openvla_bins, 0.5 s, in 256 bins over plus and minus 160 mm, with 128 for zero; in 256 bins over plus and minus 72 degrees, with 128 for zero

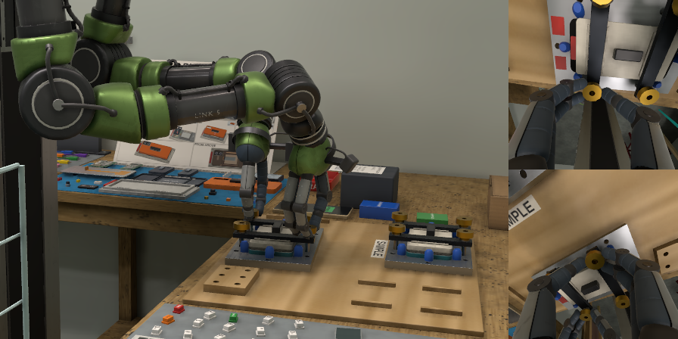R 88 91 1330, -3 98 20, -57 14 -81, 21, tips 0 -19 144, 12 20 146, -12 18 146. L -6 69 1425, -3 98 20, -18 19 -96, 21, tips 0 20 144, 12 -17 146, -12 -19 146. Base. Camera 411, 3 -98 -20

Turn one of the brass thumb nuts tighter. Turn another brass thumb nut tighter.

127 128 127 130 44 110 43 128 128 128 128 127 127 128 128 128 129 127 128 130 54 114 42 128 128 128 128 128 128 128 128 128 128 128 128
